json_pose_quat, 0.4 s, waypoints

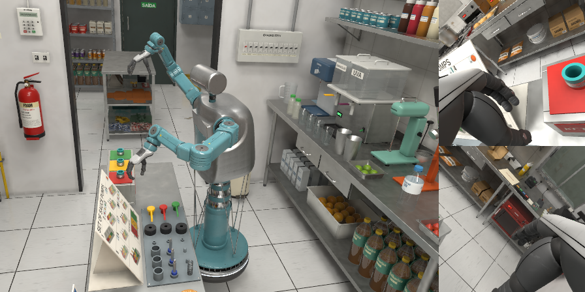R 403 -408 487, 0 0 -100, 100 0 0, 96, tips 15 -12 123, 21 106 124, 4 106 125. L 525 238 170, 3 -4 -100, -89 -45 -1, 41, tips 15 -19 125, 24 -75 125, 7 -75 125. Base. Camera 731 1739 1039, -34 -84 -42, -94 34 8
{"right": {"position": [0.403, -0.408, 0.487], "rotation": [0.001, -0.707, -0.707, 0.001], "gripper": 0.096, "thumb": [0.015, -0.012, 0.123], "index": [0.021, 0.106, 0.124], "middle": [0.004, 0.106, 0.125]}, "left": {"position": [0.525, 0.238, 0.170], "rotation": [0.009, 0.852, -0.523, 0.021], "gripper": 0.041, "thumb": [0.015, -0.019, 0.125], "index": [0.024, -0.075, 0.125], "middle": [0.007, -0.075, 0.125]}, "base": [0.000, 0.000, 0.000]}

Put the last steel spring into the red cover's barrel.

{"left": {"position": [0.489, 0.381, 0.151], "rotation": [0.005, 0.862, -0.507, 0.013], "thumb": [0.015, -0.019, 0.124]}}
